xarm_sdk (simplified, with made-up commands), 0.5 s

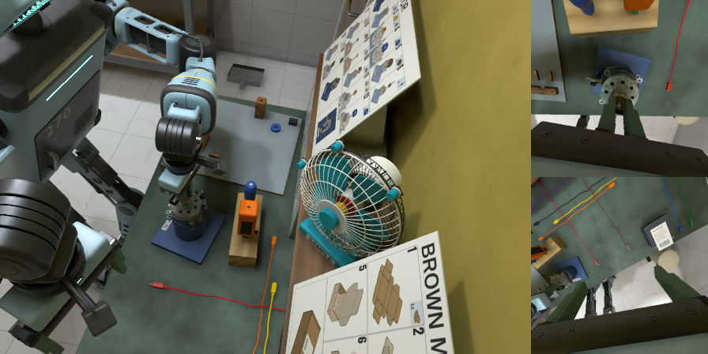R 499 -439 423, 0 0 -100, -16 -99 0, 110. L 461 -102 188, -2 1 -100, -7 -100 0, 14. Base. Camera 728 -528 943, -11 58 -81, 95 30 9
right.set_servo_cartesian([498.7, -439.5, 423.4, 179.7, -0.1, -9.3])
right.set_gripper_position(850)
left.set_servo_cartesian([461.3, -102.3, 187.8, -179.8, 1.2, -4.1])
left.set_gripper_position(108)
base.move(0.0, 0.0, 0.0)

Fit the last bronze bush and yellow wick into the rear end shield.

right.set_servo_cartesian([498.7, -439.5, 423.5, 179.7, -0.1, -9.3])
left.set_servo_cartesian([462.5, -102.9, 171.3, -179.8, 2.7, -4.1])
left.set_gripper_position(89)
